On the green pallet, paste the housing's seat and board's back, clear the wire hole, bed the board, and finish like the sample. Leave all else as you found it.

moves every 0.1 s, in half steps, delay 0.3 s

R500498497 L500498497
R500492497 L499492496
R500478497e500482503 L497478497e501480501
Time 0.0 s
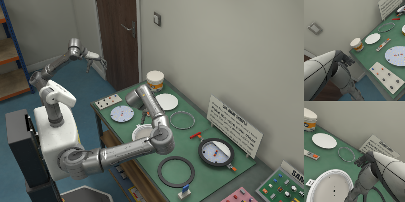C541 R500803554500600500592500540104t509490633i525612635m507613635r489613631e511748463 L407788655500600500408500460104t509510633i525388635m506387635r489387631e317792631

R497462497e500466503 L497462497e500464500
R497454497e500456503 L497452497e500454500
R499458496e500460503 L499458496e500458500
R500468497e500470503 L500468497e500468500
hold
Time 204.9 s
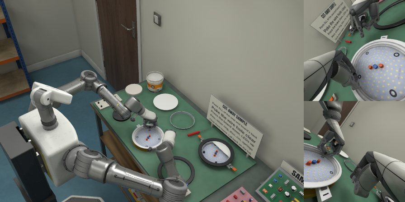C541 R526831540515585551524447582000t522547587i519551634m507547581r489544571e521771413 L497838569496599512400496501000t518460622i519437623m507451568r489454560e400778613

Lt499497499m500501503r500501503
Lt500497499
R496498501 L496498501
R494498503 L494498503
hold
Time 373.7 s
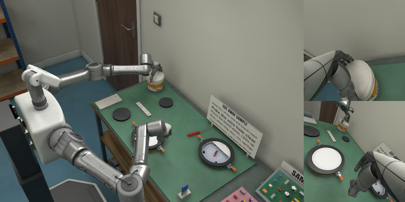C541 R514803514500600500544500590017t516528622i517574623m507547580r489544571e478756406 L508818678505600501456503410104t508520627i525377630m506376631r488379628e407776634

Lt500502496m500497496
Lt500499501i500499499r500497498
L497488500t500499502
L497472500
L493444496
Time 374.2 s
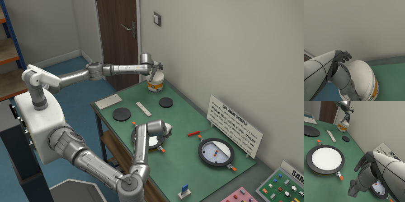C541 R514803514500600500544500590017t516528622i517574623m507547580r489544571e478756406 L508817678505600501456503410104t506532620i525367621m506367622r488367618e407776634

L487416490
L474404475
L454412455e462474536
L447434448
L456458459
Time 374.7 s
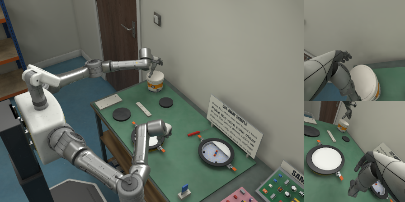C541 R514803514500600500544500590017t516528622i517574623m507547580r489544571e478756406 L507804677505600501456503410104t506531622i525368622m506367622r488367618e406771635

L474478475
L489492489
hold
hold
hold
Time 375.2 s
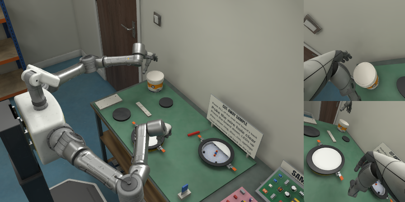C541 R514803514500600500544500590017t516528622i517574623m507547580r489544571e478756406 L498791667506600501456504410104t506531622i525368622m506367622r489367618e398768643

hold
hold
L499500501
hold
L497498500
hold
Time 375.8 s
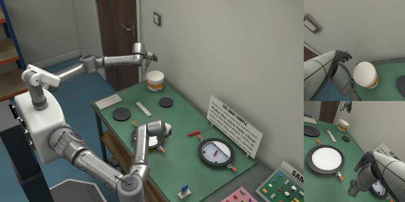C541 R514803514500600500544500590017t516528622i517574623m507547580r489544571e478756406 L498791667505600501456503410104t506531622i525368622m506367622r489367618e398768643

hold
hold
hold
hold
hold
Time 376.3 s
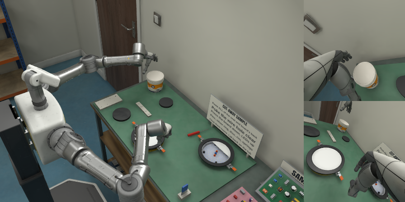C541 R514803514500600500544500590017t516528622i517574623m507547580r489544571e478756406 L498791667505600501456503410104t506531622i525368622m506367622r489367618e398768643

hold
hold
hold
hold
hold
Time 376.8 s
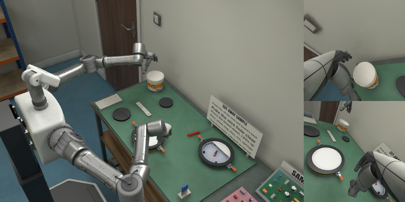C541 R514803514500600500544500590017t516528622i517574623m507547580r489544571e478756406 L498791667505600501456503410104t506531622i525368622m506367622r489367618e398768643

done
